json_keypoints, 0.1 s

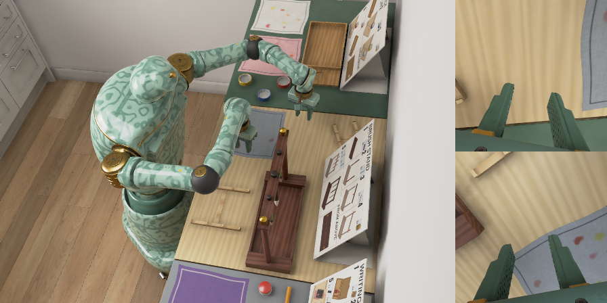R 428 66 128, 0 0 -100, -98 19 0, 39. L 587 310 86, 0 -1 -100, -98 18 0, 39. Base. Camera 960 -965 1627, -31 53 -79, 92 36 -12
{"right": {"points": [428.3, 65.9, 248.4, 457.5, 60.4, 128.4, 399.3, 71.9, 128.4]}, "left": {"points": [586.7, 311.2, 205.7, 557.6, 315.5, 85.7, 615.8, 304.5, 85.8]}, "base": [0.0, 0.0, 0.000]}

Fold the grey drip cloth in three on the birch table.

{"right": {"points": [427.7, 65.1, 248.5, 457.1, 59.7, 128.6, 398.9, 71.2, 128.5]}, "left": {"points": [586.1, 310.4, 206.2, 557.1, 314.7, 86.1, 615.3, 303.8, 86.3]}, "base": [-28.8, -37.9, 0.101]}
